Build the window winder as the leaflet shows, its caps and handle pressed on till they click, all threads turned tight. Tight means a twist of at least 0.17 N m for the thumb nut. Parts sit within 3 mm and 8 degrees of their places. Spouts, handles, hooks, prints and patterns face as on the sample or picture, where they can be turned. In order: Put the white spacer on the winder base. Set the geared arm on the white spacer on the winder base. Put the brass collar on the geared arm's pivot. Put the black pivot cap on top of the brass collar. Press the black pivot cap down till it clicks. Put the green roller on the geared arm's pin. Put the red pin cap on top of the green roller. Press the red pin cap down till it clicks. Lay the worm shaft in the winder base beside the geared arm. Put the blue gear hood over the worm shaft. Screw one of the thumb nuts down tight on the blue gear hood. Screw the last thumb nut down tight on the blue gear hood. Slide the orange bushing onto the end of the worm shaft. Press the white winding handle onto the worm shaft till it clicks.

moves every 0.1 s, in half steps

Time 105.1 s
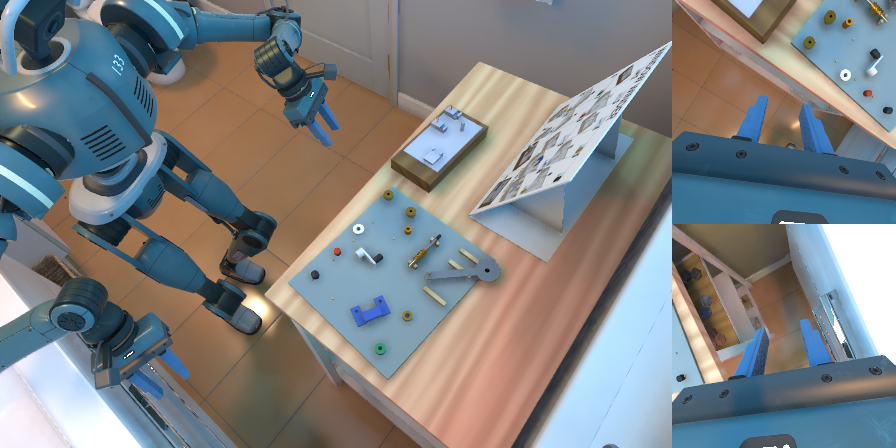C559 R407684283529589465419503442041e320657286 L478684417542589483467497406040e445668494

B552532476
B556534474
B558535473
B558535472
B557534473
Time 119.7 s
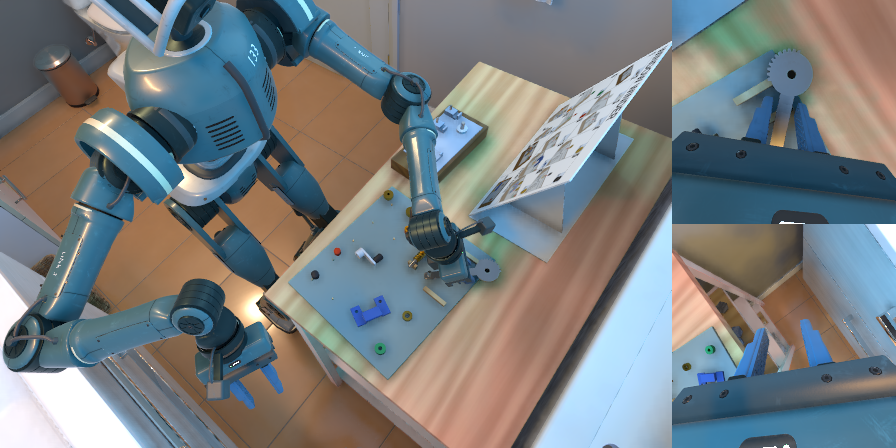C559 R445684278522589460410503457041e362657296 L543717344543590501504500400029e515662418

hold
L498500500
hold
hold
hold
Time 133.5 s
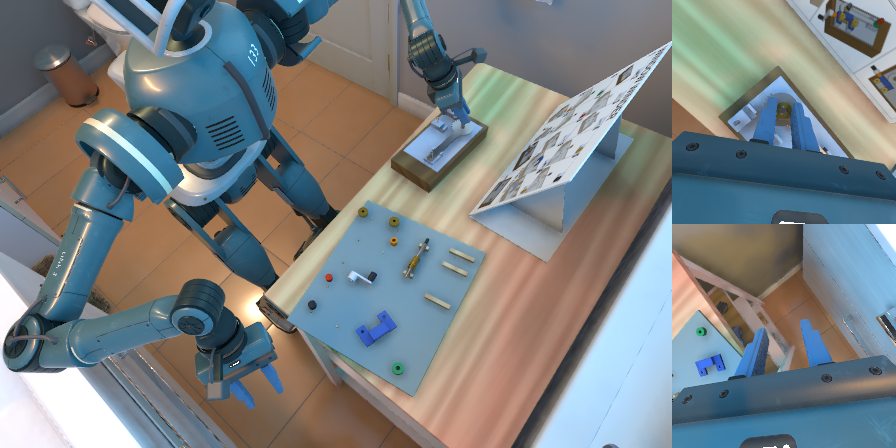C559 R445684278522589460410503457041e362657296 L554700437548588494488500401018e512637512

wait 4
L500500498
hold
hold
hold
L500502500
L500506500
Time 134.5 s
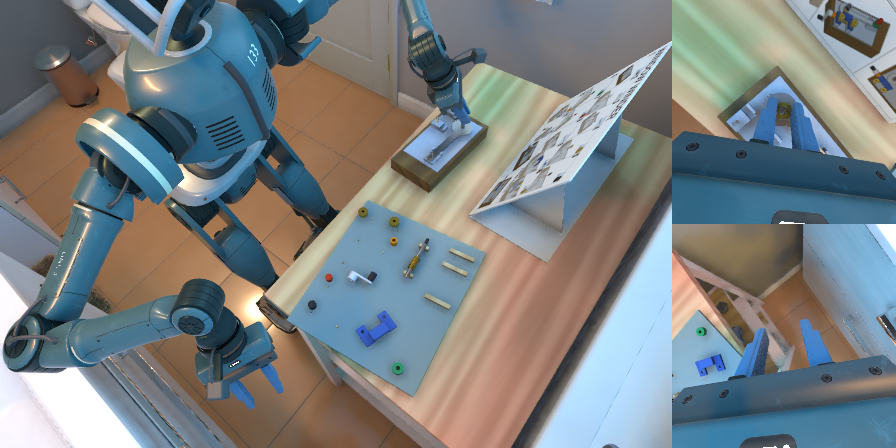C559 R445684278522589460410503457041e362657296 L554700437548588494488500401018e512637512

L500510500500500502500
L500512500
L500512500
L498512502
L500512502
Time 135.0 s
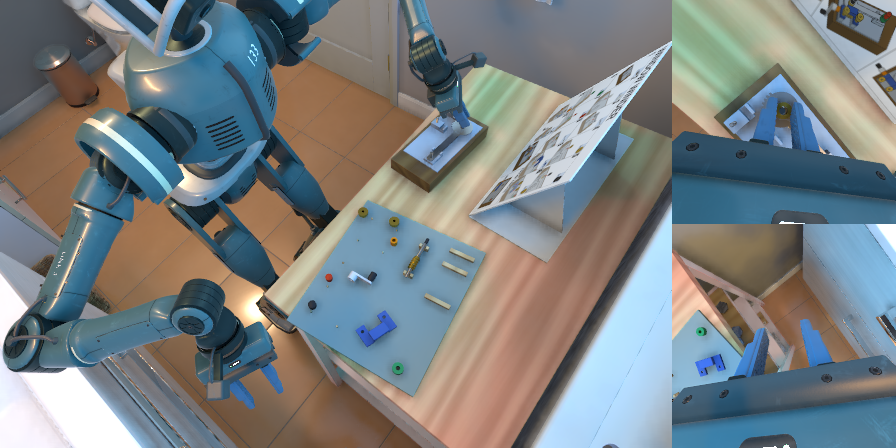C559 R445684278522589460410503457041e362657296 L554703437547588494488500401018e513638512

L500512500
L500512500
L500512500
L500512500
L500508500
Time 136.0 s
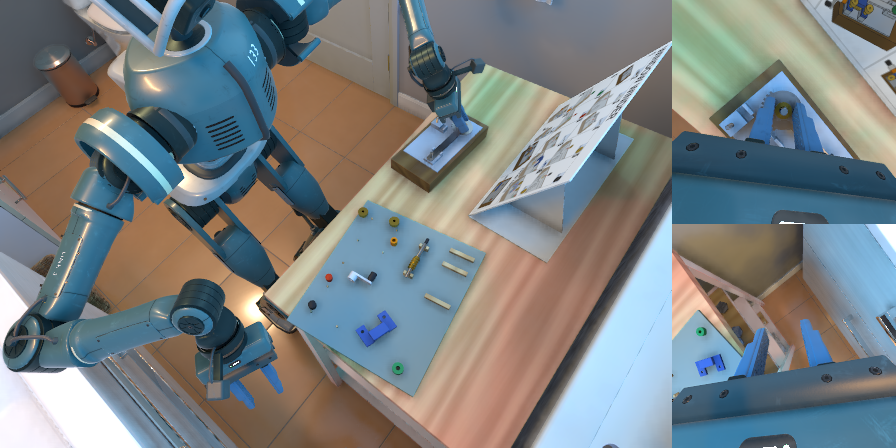C559 R445684278522589460410503457041e362657296 L554706437547588494488500401028e513638511

hold
hold
L500496500
L500484500
L496472496500502500500
L483466481504510502500
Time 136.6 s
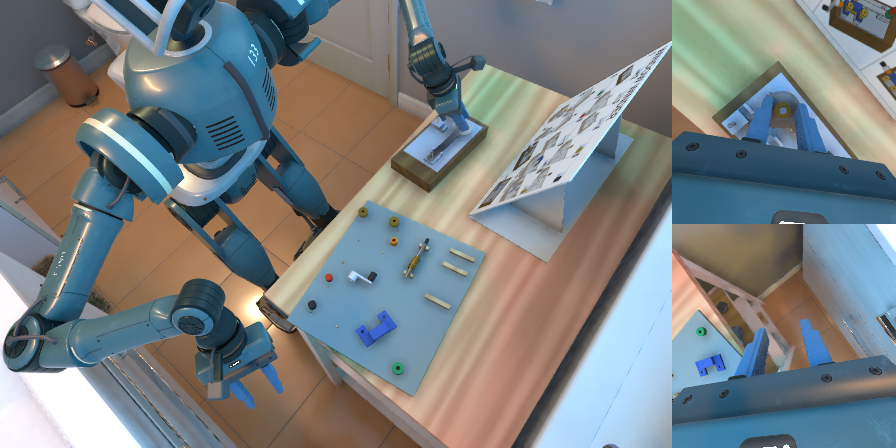C559 R445684278522589460410503457041e362657296 L554703436547588494487500401028e513638512

L465466463506520506500
L442472440508534510500
Re498500500 L424480422510544512500e540484447
L417488406512550512500e550480427
Re500500500 L413492395510554512500e553480407
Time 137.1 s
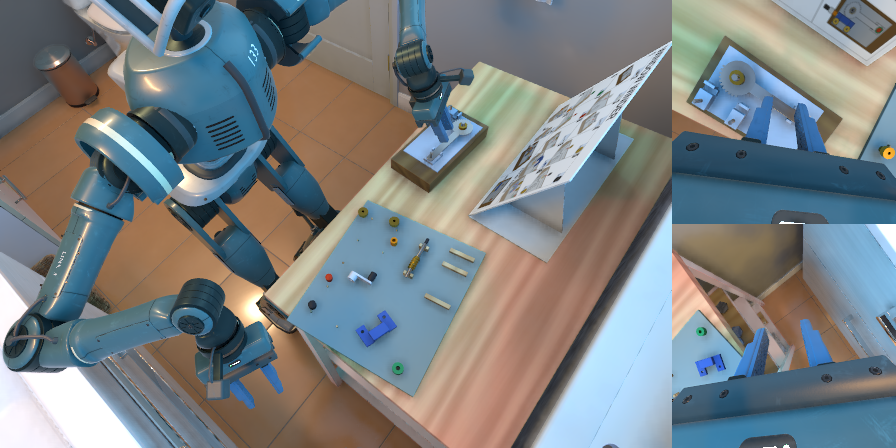C559 R445684278522589460410503457041e362657296 L538697420536592487457505410028e521635501

L409494393508556512500
L403494397506556510500
L397500405504556510500
L393502409500556510500e523494395
L390504413498556508500e517492394
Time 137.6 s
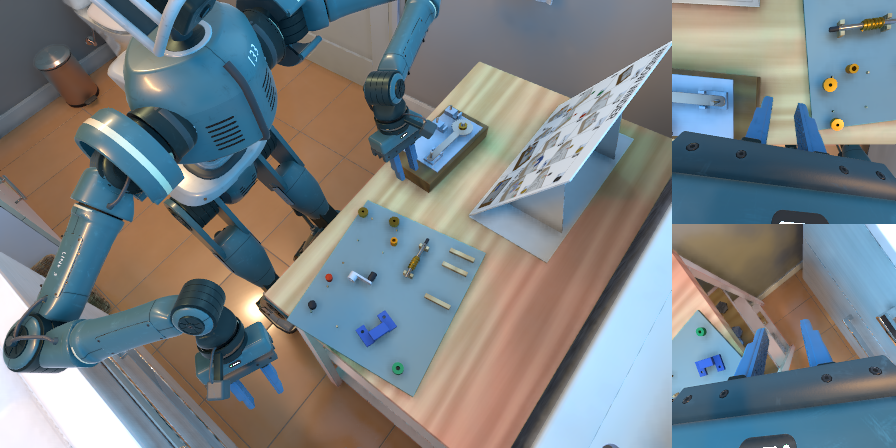C559 R445684278522589460410503457041e362657296 L512696393519596478418503443028e531632474

L390504413496558506500
L395506409496558506500
L397510405494558506500
L399512403490556504500e483516387
L399516403488556504500e477520393
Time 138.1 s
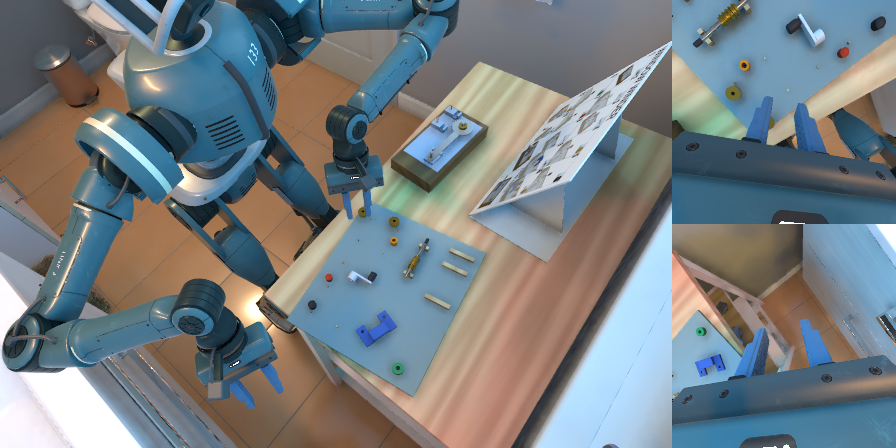C559 R445684278522589460410503457041e362656296 L485698369501595469400498491028e531634444

L403520405486556502500e469522399
L409526411484552502500e466530413
L422532426486544500500e468532429
L440536442488534500500e470534445
L465536463490520500500e479530467
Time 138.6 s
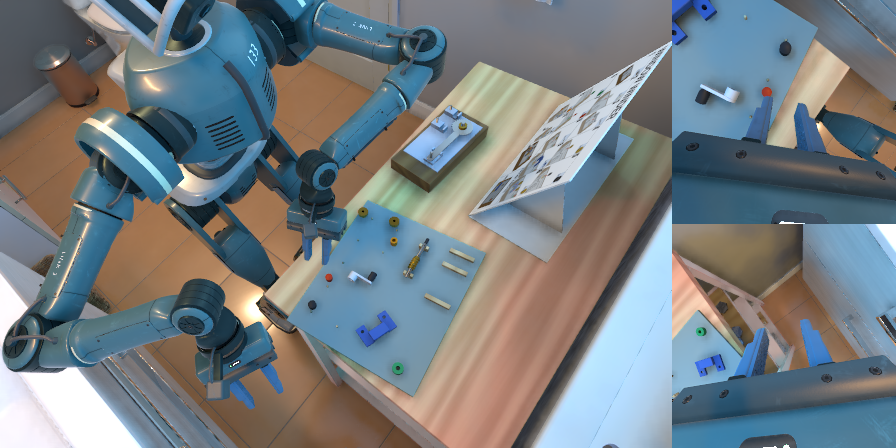C559 R445684278522589460410503457041e362657296 L462706348486591462406499534028e522642422

L485528482494510500500e490516486
L496518494e496512496
Le500504500
hold
hold
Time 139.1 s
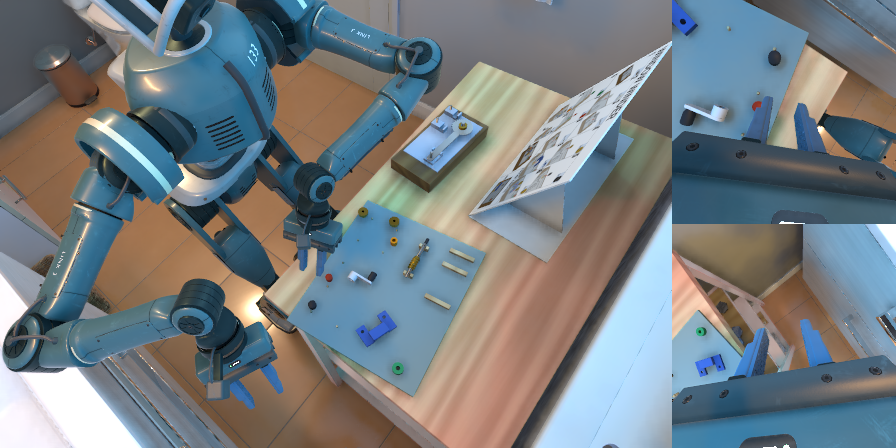C559 R445684278522589460410503457041e362657296 L460710346484590460408500538028e521644419

L502486500
L504476500500498500500
L514472496500486500500
L526478493502474500500
L534498491500468500500
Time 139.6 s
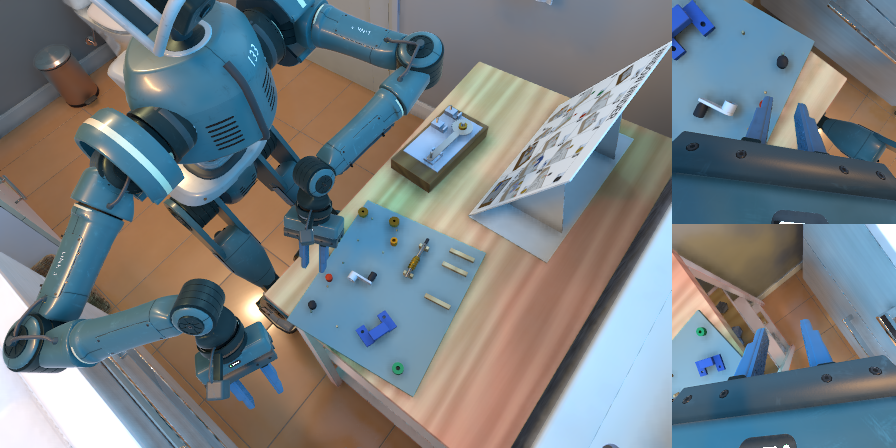C559 R445684278522589460410503457041e362657296 L463705345488590459404500529028e521642420

L534518491500466500500
L524528495500476500500
L512524496500488500500
L504516498
hold
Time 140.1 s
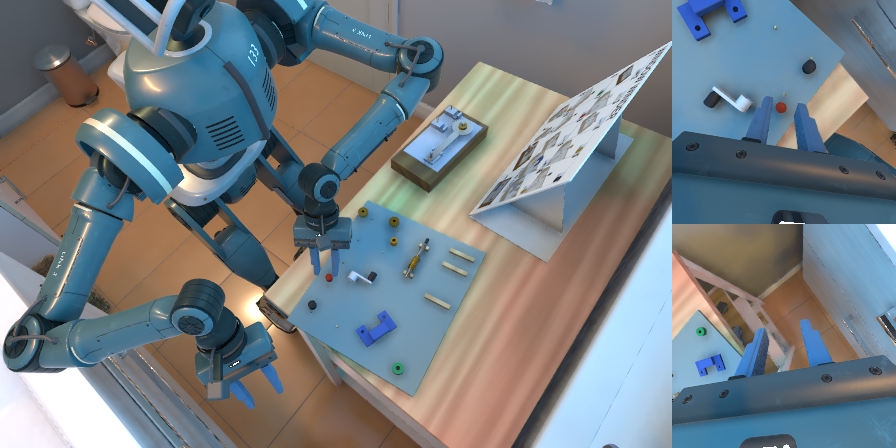C559 R445684278522589460410503457041e362657296 L468709344495590458401500512028e521645421

hold
hold
L500490500
L500478498
L494464488500494500500
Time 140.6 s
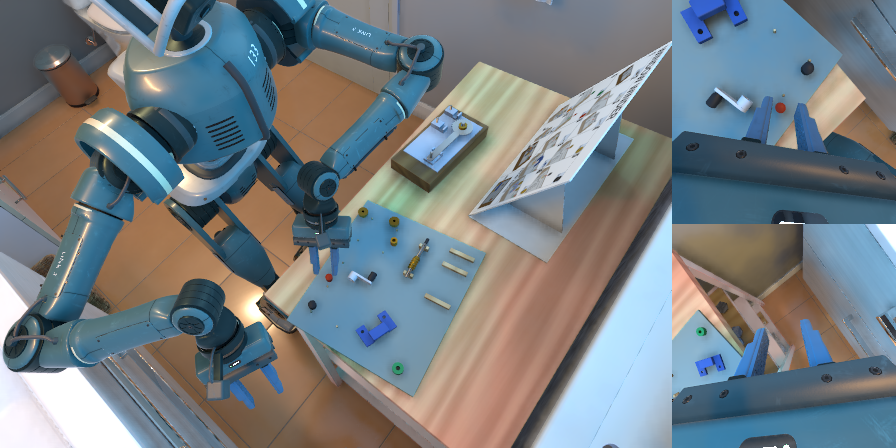C559 R445684278522589460410503457041e362657296 L468707343495590458401500512028e521644421

L485460474500486500500
L473472451500476500500e464484445
L464494437500470500500
L466520441500472500500
L475536457498478500500
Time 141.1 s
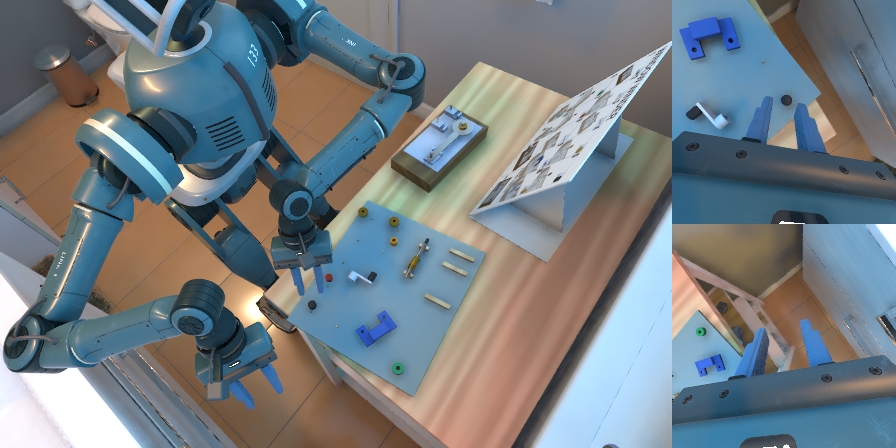C559 R445684278522589460410503457041e362657296 L461705330504591458401499490028e512643408

L489536476
L494526490500496500500
L498516498
hold
hold
hold
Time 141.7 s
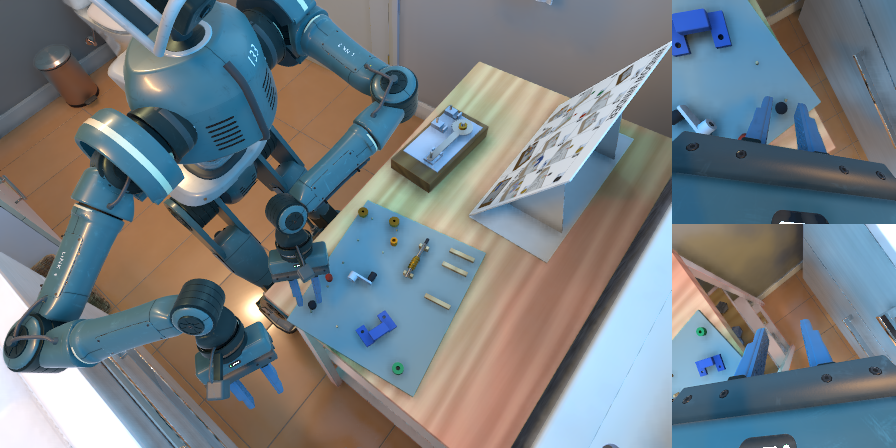C559 R445684278522589460410503457041e362657296 L459710328505590458401499486028e508647404

L500508500
L500518500
L500526500
L500528500
L500526500498500498500
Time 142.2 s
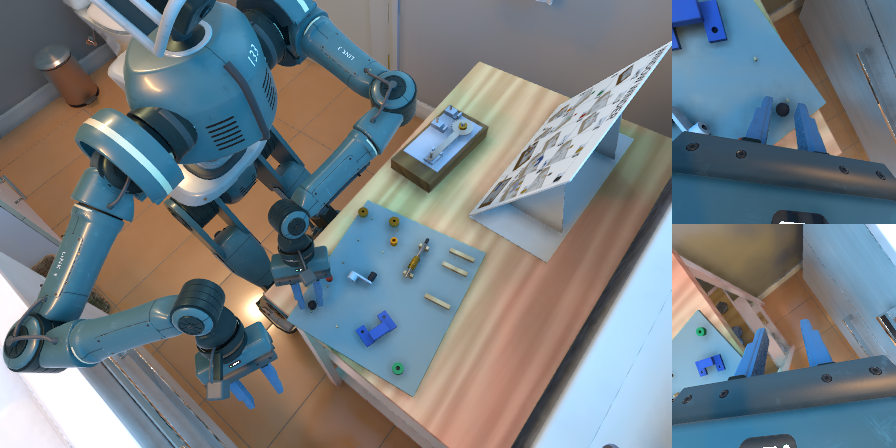C559 R445684278522589460410503457041e362657296 L460715328505590458401500486028e508649404

L500520500
L500512500500500500500
hold
hold
L500500500500500500472
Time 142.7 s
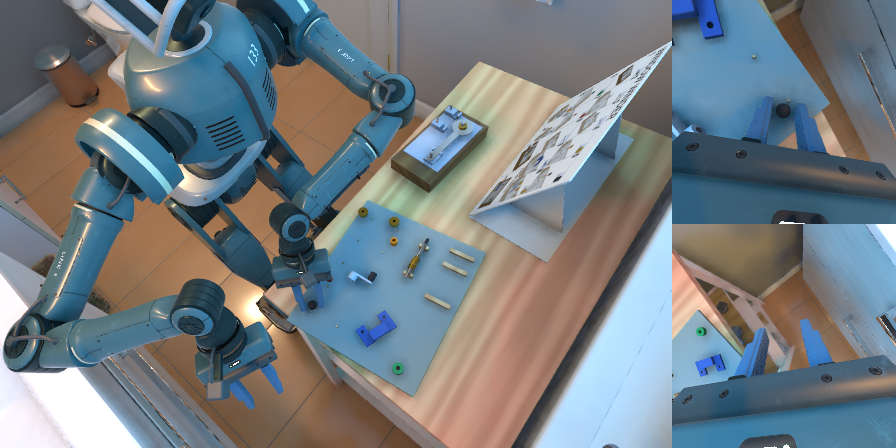C559 R445684278522589460410503457041e362657296 L459717328506590457401500486028e507651404

hold
hold
hold
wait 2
L502486500
L504470504500498500500
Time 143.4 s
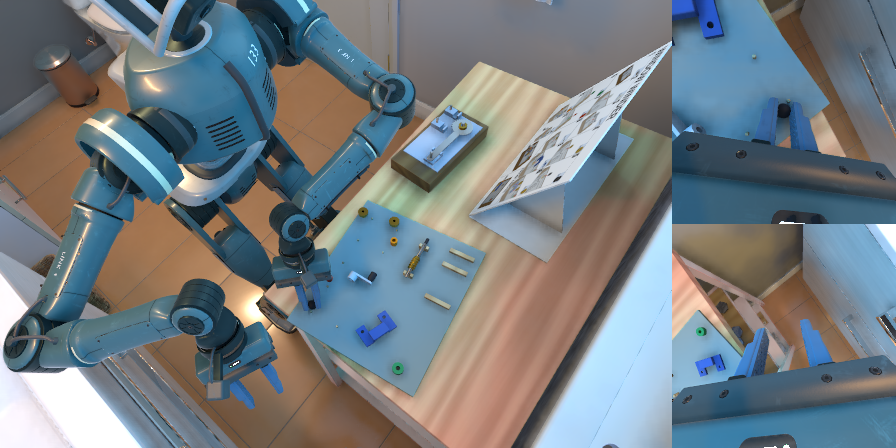C559 R445684278522589460410503457041e362657296 L460717328506590457401500486016e507650404

L517448519500494500500
L533438537502490502500
L556438564504482502500e553454552
L574448584506476502500
L583460594506474502500
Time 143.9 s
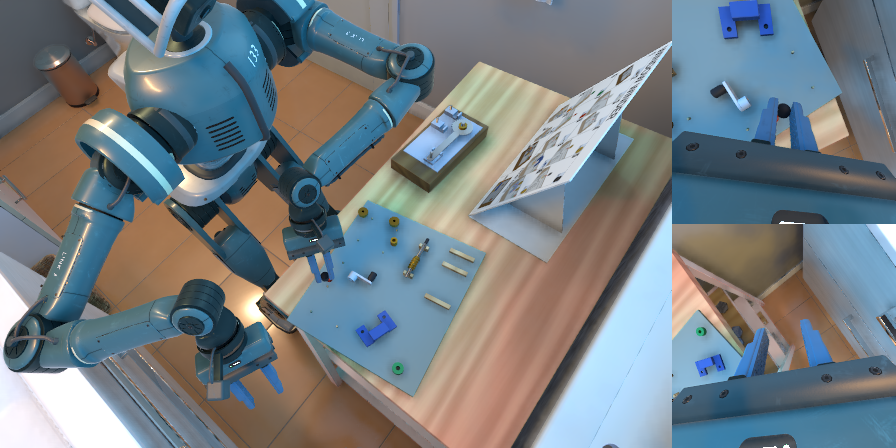C559 R445684278522589461410503457041e362657296 L470702341510591460403499474016e518641415

L585468596504472502500
L587476601504472500500
L589480601504472500500e543478611
L589486601504472500500e537480619
L589488603504470500500e525488621
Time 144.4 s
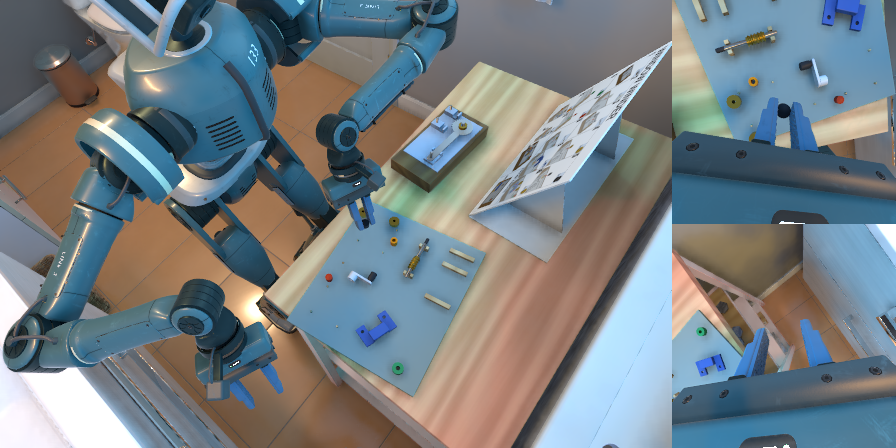C559 R445684278522589460410503457041e362657296 L493695366518592465413499452016e531636443

L589492603504470500500e514488624
L591492599502470500500
L595496593502472500500
L599498589502472498500
L599498591500472498500
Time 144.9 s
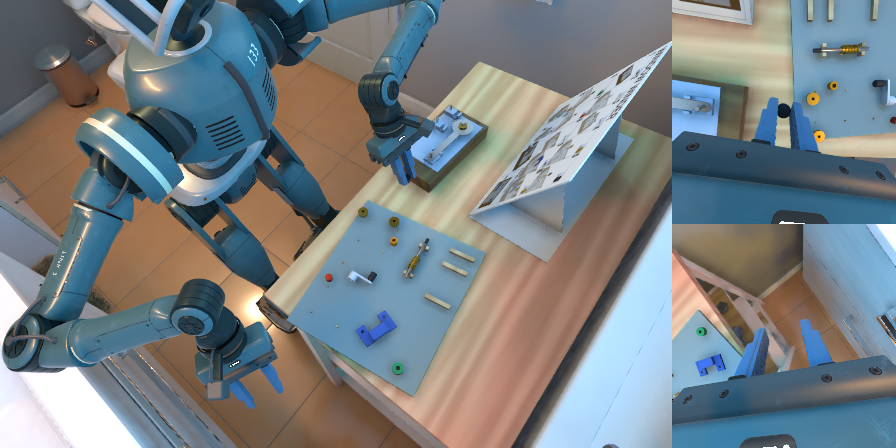C559 R445684278522589460410503457041e362657296 L518693392526593473428500431016e531635476

L595500597500472498500
L585502602500472496500e455500611
L579504606498472496500e447502603
L577506606498472496500
L575512606498472496500
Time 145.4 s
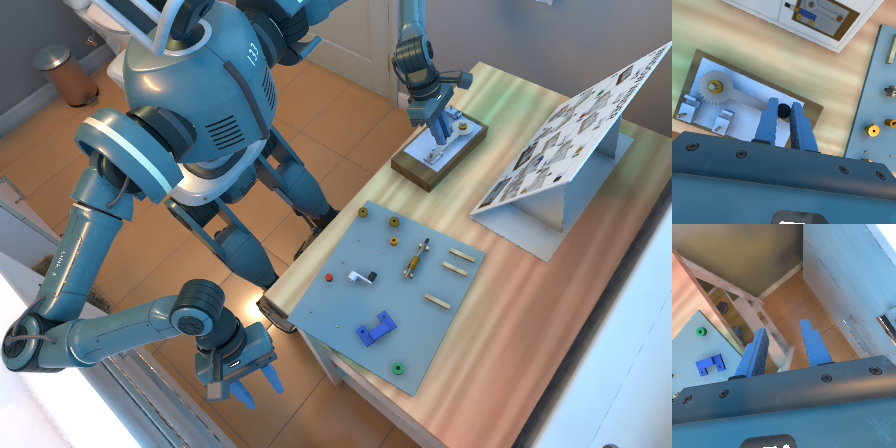C559 R445684278522589460410503457041e362656296 L540694419535591479448500415016e518636505

L569516592498476496500
L562520576498480496500
L545520551498486498500
L525520529498490498500
L512512510
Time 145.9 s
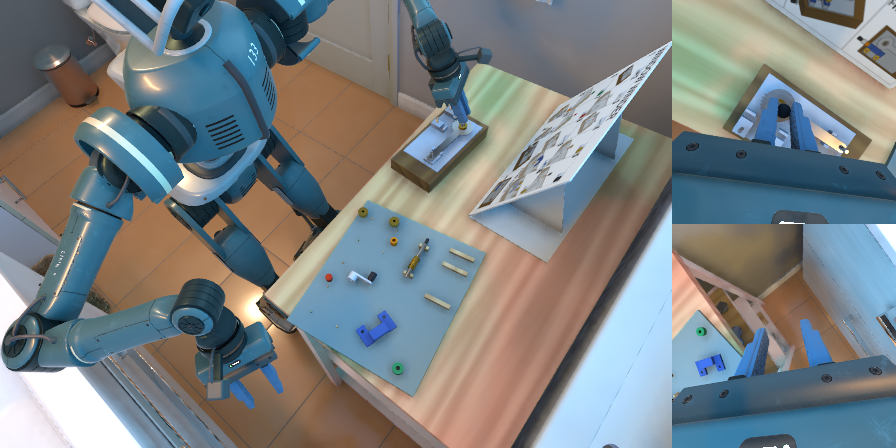C559 R445684278522589460410503457041e362656296 L554699436540590483462499407016e508637516

hold
L500500500
hold
L498500500
L498504500
L498510498502502500500
